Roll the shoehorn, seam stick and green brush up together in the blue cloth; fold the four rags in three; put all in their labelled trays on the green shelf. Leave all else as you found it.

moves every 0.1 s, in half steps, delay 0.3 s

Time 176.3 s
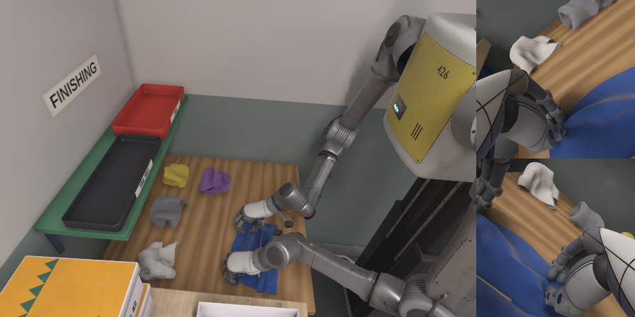C541 R520712396487599500401487505011t518542630i524567633m506571634r489570631e606645461 L510712355495600501599505487000t518454632i525440634m506442634r489445631e611646307

Rt499502500i500497500m500497500r500497500 Lt500489496
Rt499501500m500497500r500497500 Lt501489496i499508497
Rt498500501r500497500 Lt501489496
Rt498497502i500500501 Lt501489496
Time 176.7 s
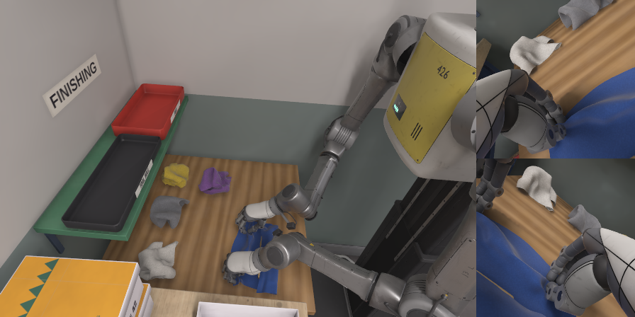C541 R520713396483598501402483504003t518546630i524563633m506568634r489567631e608646461 L510712355495600501599505487000t518455632i525441635m506442634r489445631e611646307

Rt498495503i501501501m500500501r500498500 Lt501489496
Rt498493503i501502501r500498500 Lt501489496
Rr500498500 Lt501489496m500503499
Rt498492503r500498500 Lt501489496
Lt501489496
Rt498491503 Lt501489496
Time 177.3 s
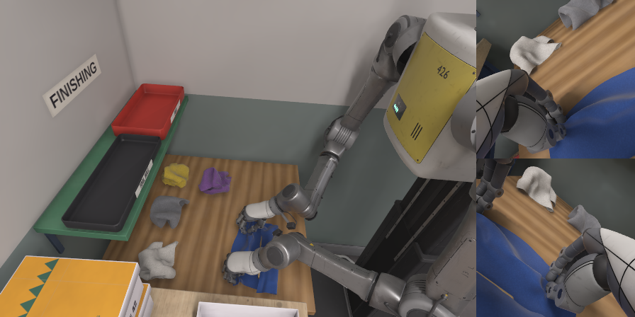C541 R520712396482598501402482504001t518547631i525563634m506565635r489562631e608645461 L509712354495600501599505487000t518455632i525441635m506442634r489445631e611646307

Ri500501501 Lt501489496
Lt501489496
Lt501489496
Rr500499500 Lt501489496
Lt501489496
Rm500500501 Lt501489496
Lt501489496
Lt501489496
Rm500499500 Lt501489496
Ri500499500 Lt501489496
Lt501489496
Rr500499500 Lt501489496
Lt501489496
Lt501489496
Lt501489496
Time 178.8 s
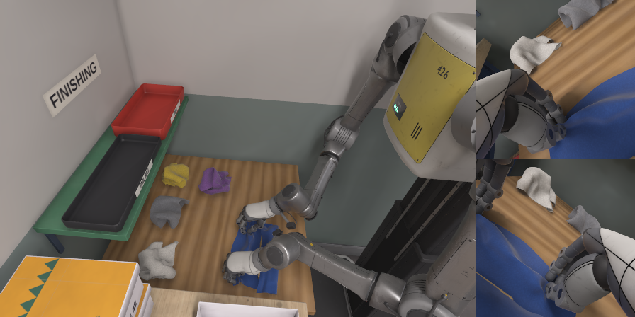C541 R520712396482598501402482504002t518546631i525564635m506564635r489559631e608645461 L509712354495600501599505487000t518455633i525441635m506443634r489445631e611646307

Lt501489496
Lt501489496
R504506501 Lt501489496
R506508502t499495502i500498499m500499499 Lt501489496
Rt499500500i499495498m500497499 Lt501489496
R506508502t500505498i499492497m500496498 Lt501489496
R504506501t500506498i499493498m500496499 Lt501489496
Rt499506498m500497499 Lt501489496
Rt499505499 Lt501489496
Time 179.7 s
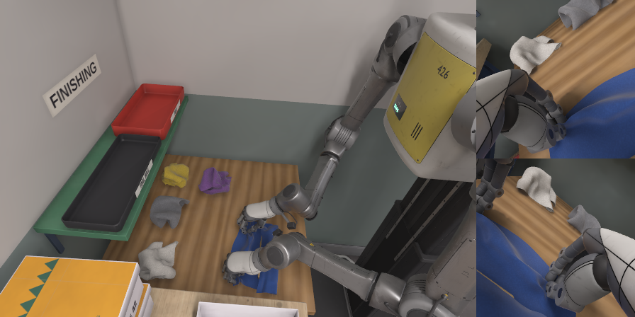C541 R520712396482598500402482504000t518548631i525562635m506563635r489559631e608646461 L510712354495600501599505487000t518454633i525441635m506442634r489445631e611646307

R503506500500500500500t500506498i499493498m500498500r500499500 Lt501489496
Rt500506498 Lt501489496
R502506501t500506498 Lt501489496
Rt500506497i499492497m500498499r500499500 Lt501489496
Rt500507497 Lt501489496
Rt500507497 Lt501489496
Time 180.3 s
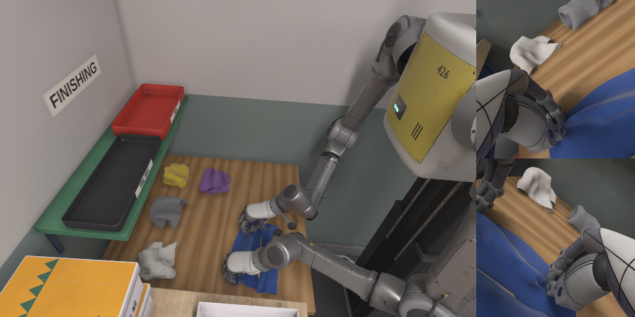C541 R521712396482598500402482504000t519549631i525561635m506559634r489558631e608646461 L510712355495600501599505487000t518454633i525441635m506442634r489445631e611646307

Rt500507498 Lt501489496
Rt500507498 Lt501489496
Rt500507498 Lt501489496
Rt500507497i498491497 Lt501489496
Rt500507497r499499500 Lt501489496r500501500
Rt500507497 Lt501489496
Rt500507498r500499500 Lt501489496
Rt500507498i499491497 Lt501489496
Rt500507497 Lt501489496
Rt500507497i499490497m500498500 Lt501489496
Rt500507497 Lt501489496
Rt500507497 Lt501489496
Rt500508497m500498499r500499500 Lt501489496
Rt500508497 Lt501489496
R503504502t500508497 L503504500t501489496
R503500502t500508497 L506498499t501489496
R503494502500500497500t500508497 L506492499500500500500t501489496
R504488501t500508497i498490497 L507486501500500503500t501489495
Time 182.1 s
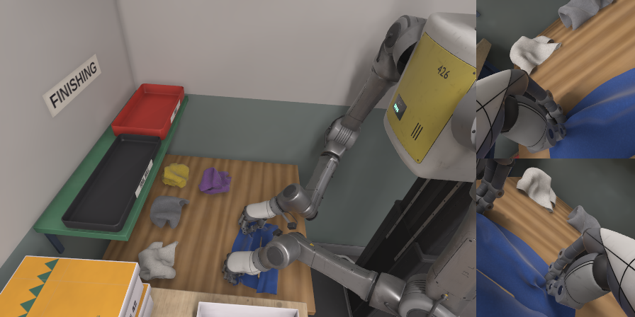C541 R521712396482598500402482504000t519550631i525561635m506557634r489555631e608646461 L510712355495600501599505487000t518454633i525441635m506442634r489446631e611646307

R504484501500500497500t500507497i498491497m500498500 L508482499t501489495
R506484499t500507497r500499500e493496505 L513482500501500506500t501489495
R507484498t500507497i498492497 L514484498501500506500t501489496
R508486499t500508497m500498499 L516484500501500506500t501489496
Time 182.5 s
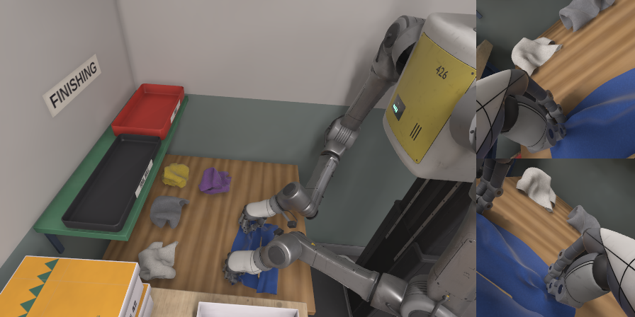C541 R521711396483599500401483504000t519551631i525558635m506557633r489555631e609646462 L510710355495600501599506487000t518454632i525441635m507442635r489446631e612646307

R510486500t500508497r500499500 L517484498501500506500t501489496
R513484500t500508497 L521484499501500508500t501489496
R511486499t500509496i498490496r500501500 L518486499t501489496
Rt500509496 L513492500500500503500t501489496
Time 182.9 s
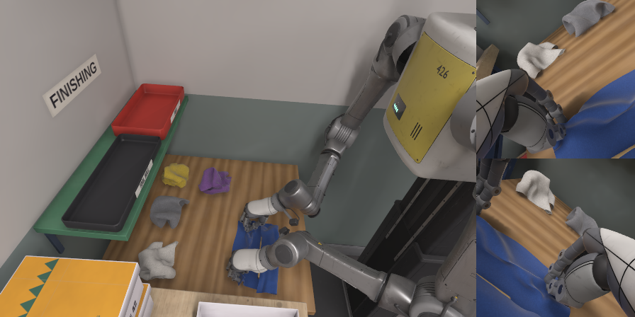C541 R522708396484599500401484504000t519551631i525559635m506556634r489554631e609645463 L512707354491600501599509487000t518454632i525441635m506443635r489446631e616646306

R503498500t499503499i499494498m500499500 Lt501489496
Rt499495501i500498499m500502501 Lt501489496m500504498
Rt499495501 Lt501489496
Lt501489495
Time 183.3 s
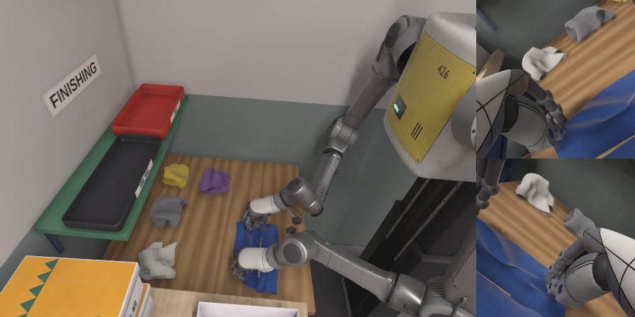C541 R524706396484599500401484504000t519551631i525559635m506556634r489555631e610645463 L516705354488599502598513487000t518454632i525440635m507442635r489446631e621646305

Ri499499500 L502498501t501489495
Rt501505499i499496499m500498500 Lt501489496
Rt499496502i500499501m500498501 Lt501489496
Rt500498502i500497501m500497501 Lt501489496
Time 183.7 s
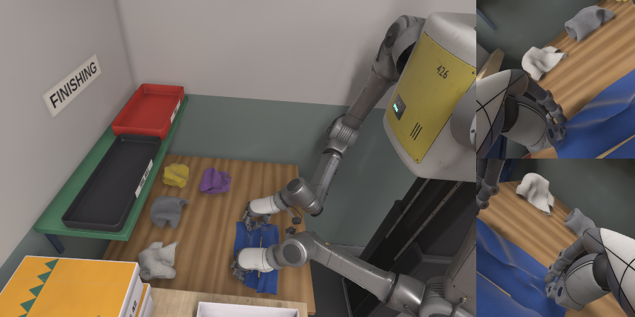C541 R524706396484599500401484504000t518546633i525558635m506558635r489555631e610645463 L515705354488599502598512487000t518454632i525440635m507443635r489446631e621646305

Rt499497501i500499500m499500500 Lt501489496
Rt501507498i499494498m500497499 Lt501489496
Rt501514495i498491496m500496498 Lt501489496
Rt502517494i498492496m500495498 Lt501489495
Rt501507498i500499499m500499500 Lt501489495
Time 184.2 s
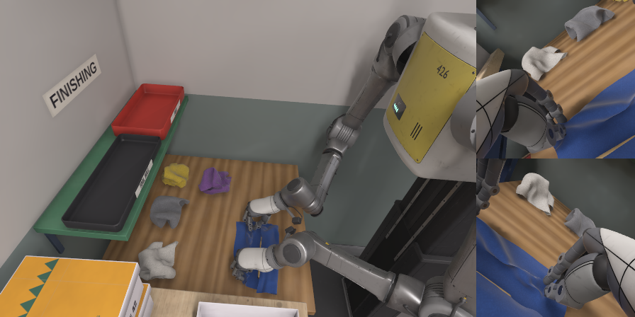C541 R524706396484599500401484504000t517544634i525557637m506555636r489555631e610645463 L515705354488599502598512487000t518454632i525440635m507443635r489446631e621646306

Rt501503499i500501500m500501500 Lt501489496
Lt501489496
Rt501503499i500501500 Lt501488496
Rt501504498 Lt501489496
Rm500499500 Lt501489496
Lt501489495i498509497
Ri501501500 Lt501489495
Lt501489496
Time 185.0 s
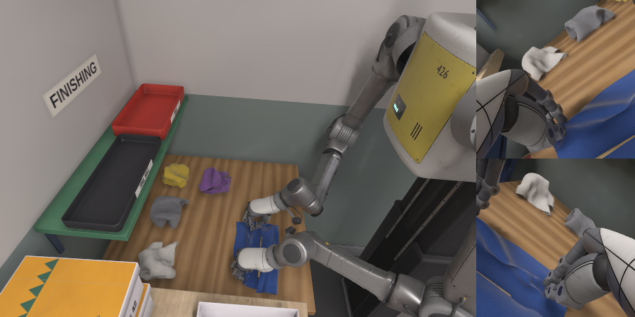C541 R524706396484599500401484504000t517543634i524553635m506554635r489555631e610645463 L515705354488599502598512487000t518454633i525440635m507442635r489446631e621646306

Rt501504499 Lt501488496
Lt501488496
Ri500502500 Lt501488496
Ri500502500 Lt501488495r500501500
Lt501488495
Lt501488495
Lt501488495
Rt501503499i501502500 Lt501488495
Ri501502500 Lt501488495
Ri501502500 Lt501488495
Lt501488495
Lt501488495
Lt501488495
Lt501488495
Lt501488495
Lt501488495
Lt501488495
Lt501488495
Lt501488495
Lt501488495
Lt501488495
Lt501488495
Lt501488495
Lt501488495
R502498501i501503500 Lt501488495
R499490502t500499499i502509502m500504500r500504500 L507494501500500503500t501488495
R496478502t498489500i502516502m500514501r500513501 L514486498t501488495
R494472501t497479500i501524501m500518500r500518501 L520482498501500506500t501488495
